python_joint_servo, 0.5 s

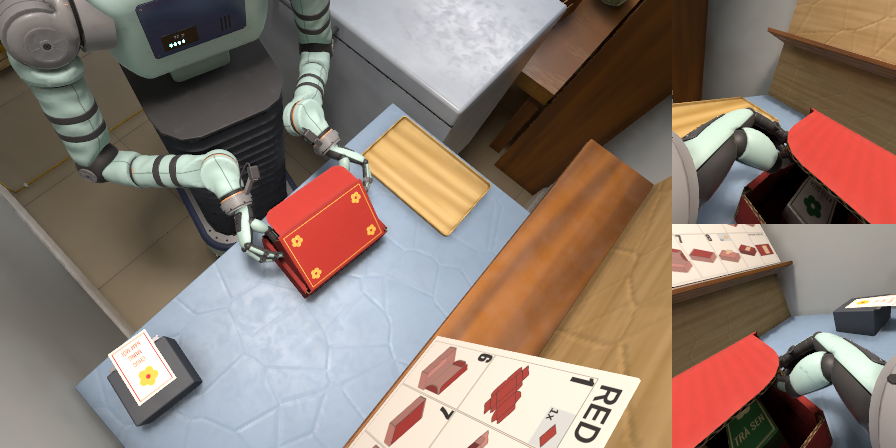R joints 15 15 -41 115 -20 -73 150, 487 -52 101, 71 58 -40, 64 -77 2, 2, tips 13 33 103, 19 48 106, 4 47 105. L joints 1 14 -32 124 -27 -79 154, 455 160 102, 85 -34 -40, -38 -93 -2, 3, tips 11 -33 104, 20 -49 106, 4 -48 106. Torso joints 229. Base. Camera 722 -144 903, -26 26 -93, 52 85 9
right.servo_j([0.260, 0.256, -0.716, 2.011, -0.342, -1.282, 2.621])
right.gripper.move(0.002)
right.move_thumb(0.013, 0.033, 0.103)
right.move_index(0.019, 0.048, 0.106)
right.move_middle(0.004, 0.047, 0.105)
left.servo_j([0.025, 0.245, -0.566, 2.167, -0.480, -1.374, 2.683])
left.gripper.move(0.003)
left.move_thumb(0.011, -0.033, 0.104)
left.move_index(0.020, -0.049, 0.106)
left.move_middle(0.004, -0.048, 0.106)
torso.move(0.229)
base.move(0.000, 0.000, 0.000)

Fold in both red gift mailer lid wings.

right.servo_j([0.258, 0.260, -0.712, 2.004, -0.324, -1.257, 2.606])
right.gripper.move(0.000)
right.move_thumb(0.014, 0.048, 0.097)
right.move_index(0.017, 0.033, 0.100)
right.move_middle(0.004, 0.040, 0.102)
left.servo_j([0.021, 0.256, -0.564, 2.164, -0.458, -1.348, 2.673])
left.gripper.move(0.000)
left.move_thumb(0.014, -0.050, 0.097)
left.move_index(0.017, -0.033, 0.099)
left.move_middle(0.004, -0.039, 0.101)
